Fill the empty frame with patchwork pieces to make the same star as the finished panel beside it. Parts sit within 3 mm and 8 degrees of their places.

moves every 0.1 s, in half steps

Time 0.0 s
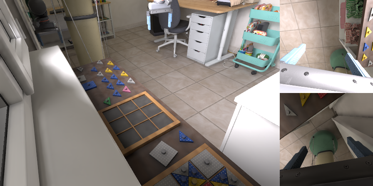C537 R351586508500600500403500477110e285573607 L522568496500600500403500477110e546503619

R498498501 L498496501
L495496509
L491496522
L485494550
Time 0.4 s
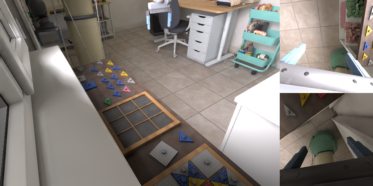C537 R351586508500600500403500477110e285573607 L521568497500600500403500477110e547502620

L479492579
L473492600
L467492613
L467492611
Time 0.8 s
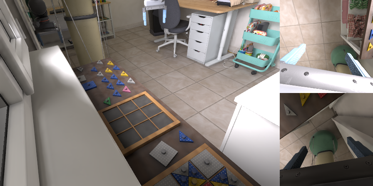C537 R351585508500600500403500477110e285573607 L515567520500600500403500477110e552487635

L470492602
L476494582
L483496558
L491496531
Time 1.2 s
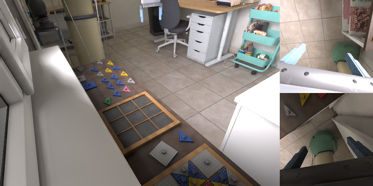C537 R351586508500600500403500477110e285573607 L512567534500600500403500477110e557466642

L494496513
hold
hold
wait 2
L498494501
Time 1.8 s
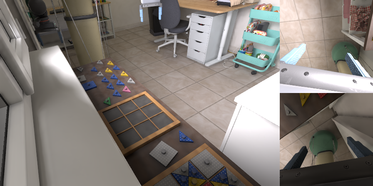C537 R351586508500600500403500477110e285573607 L511567536500600500403500477110e557464642

L497494503
L497494503
hold
hold
hold
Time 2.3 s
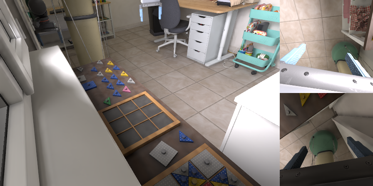C537 R351586508500600500403500477110e285573607 L511566536500600500403500477110e557463642

B500504498
B500510494
B501518489
B502526485
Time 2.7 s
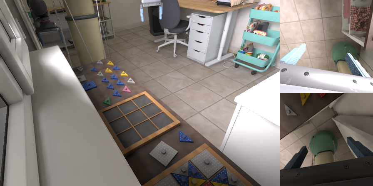C537 R352586509500600500402500479110e289573609 L513566534500600500402500479110e562463640

B502533481
B502539477
B502542475
B503546473
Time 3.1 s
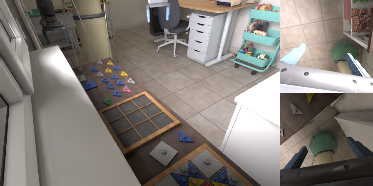C537 R362586512500600500401500485110e304573616 L524567527500600500401500485110e578463630

B503548472
B503547472
B503546473
L496496501 B503544474
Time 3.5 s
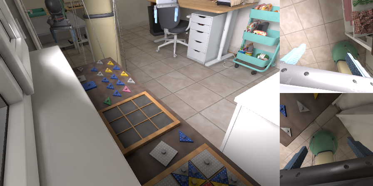C537 R372586515500600500400500493110e323573624 L535566518500600500400500493110e597463615

B502540477
B502534481
B502526485
B501519489
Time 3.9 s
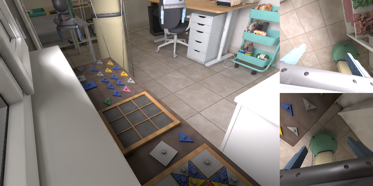C537 R381586517500600500400500499110e337573628 L543567510500600500400500499110e611464604

B500512493
hold
B501502498
B501504496
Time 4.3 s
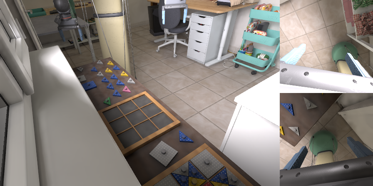C537 R382586518500600500400500500110e341573630 L544566508500600500400500500110e614464601

B502508494
B502511492
B503513489
B503516486
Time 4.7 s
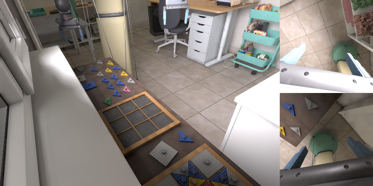C537 R384586518500600500400500503110e346573630 L546566504500600500400500503110e617463596

B504520484
B505522483
B506525481
B506527478
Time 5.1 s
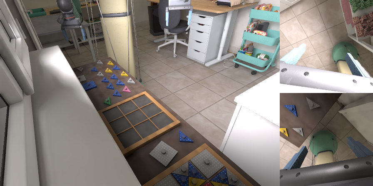C537 R387586518500600500400500507110e355573632 L548566497500600500400500507110e625463584

B506530476
B507532475
B508535473
B508537470
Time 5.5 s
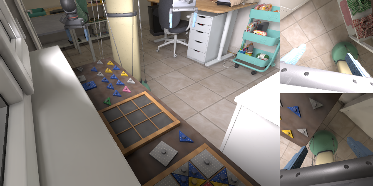C537 R392586517500600500401500514110e369573633 L552566486500600500401500514110e634463566

B509539468
B509541468
B510542467
B510544465
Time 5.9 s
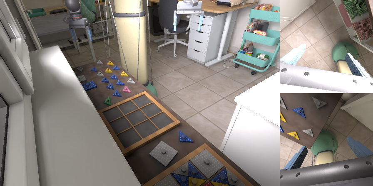C537 R400586516500600500403500524110e387573634 L555566467500600500403500525110e645464541

B511545464
B511548462
B511548462
B512551460
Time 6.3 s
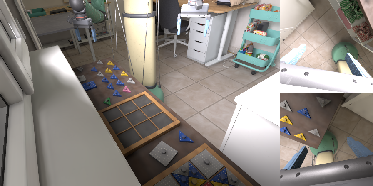C537 R406586514500600500406500534110e408573632 L556566451500600500406500534110e654464511

B512550460
B512551459
B512553458
B512552459
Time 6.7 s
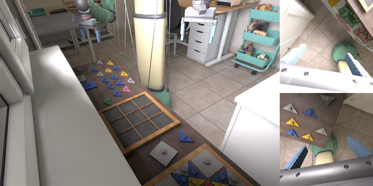C537 R416586510500600500411500546110e430573628 L556566428500600500411500546110e660464479

B513554457
B513552458
B513554457
B513553458
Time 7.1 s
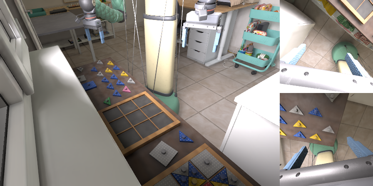C537 R424586506500600500418500557110e453573621 L553566406500600500418500557110e662464444

B513553458
B513553458
B512552459
B512551459
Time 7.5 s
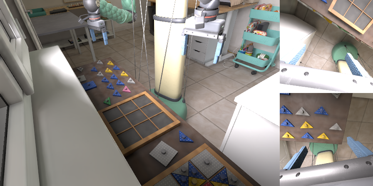C537 R431586500500600500425500566110e474573611 L547566386500600500425500566110e660464410

B511549460
B511550461
B511548462
B511546463
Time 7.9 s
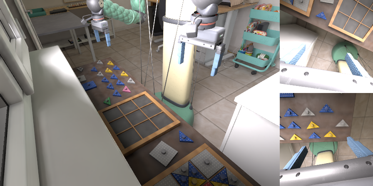C537 R437586494500600500433500574110e493573600 L539566368500600500433500574110e655464379

B511545464
B510543466
B509540468
B509540468
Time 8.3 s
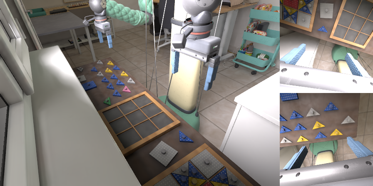C537 R442586489500600500441500581110e508573588 L531566352500600500441500581110e647464351

B509537470
B508534473
B507532475
B506530476
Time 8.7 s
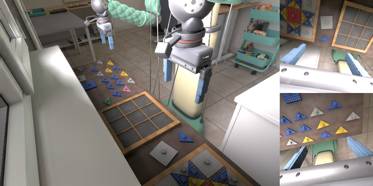C537 R445586484500600500447500585110e519573577 L524566342500600500447500585110e638464330

B506528478
B506526480
B505523482
B504520484
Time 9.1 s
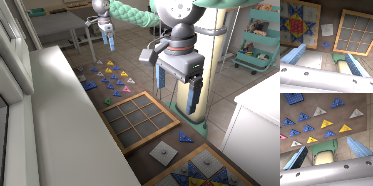C537 R448586480500600500453500588110e527573569 L516566332500600500453500588110e631464315

B504517487
B503513489
B502511491
B501508494
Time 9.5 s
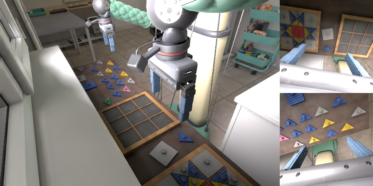C537 R449586478500600500456500590110e531573564 L512566328500600500456500590110e626464306

B501505496
hold
hold
hold
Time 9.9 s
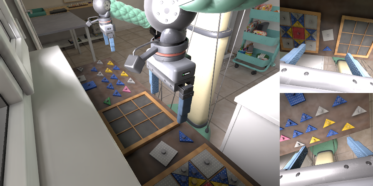C537 R449586477500600500457500590110e532573563 L511566327500600500457500590110e625463305

hold
hold
hold
R501506502e495510494 L501504502e499514502
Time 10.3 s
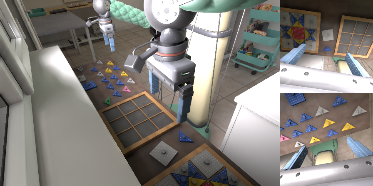C537 R449586477500600500457500590110e532573563 L511566327500600500457500590110e625463305

R501520502e495524494 L501518502e499530502
R501536502e495538494 L501536504e499546502
R499548502e497544495 L501548502e499556502
R499550502e499544496 L501548502e499558502
